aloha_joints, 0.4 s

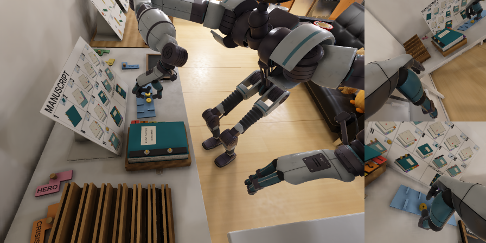R joints 134 43 -105 134 -124 98 -59, 612 -116 29, 0 0 -100, 87 -49 0, 19, tips 24 31 134, 25 86 135, 9 54 93. L joints 96 116 -57 132 107 -49 -5, 475 479 157, 0 0 -100, -92 39 0, 119, tips 22 14 152, 30 -130 154, 6 -130 154. Torso joints 283. Base. Camera 820 481 614, -37 -52 -77, -86 50 8
[1.683, 2.030, -0.986, 2.303, 1.864, -0.860, -0.090, 1.00, 0.022, 0.014, 0.152, 0.030, -0.130, 0.154, 0.006, -0.130, 0.154, 2.343, 0.751, -1.829, 2.345, -2.168, 1.717, -1.036, 0.16, 0.024, 0.031, 0.134, 0.025, 0.086, 0.135, 0.009, 0.054, 0.093, 0.283, 0.000, 0.000, 0.000]

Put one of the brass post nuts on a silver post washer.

[1.683, 2.030, -0.986, 2.303, 1.864, -0.860, -0.090, 1.00, 0.022, 0.014, 0.152, 0.030, -0.130, 0.154, 0.006, -0.130, 0.154, 2.329, 0.749, -1.839, 2.343, -2.187, 1.712, -1.030, 0.16, 0.024, 0.031, 0.134, 0.025, 0.086, 0.135, 0.009, 0.054, 0.093, 0.283, 0.000, 0.000, 0.000]
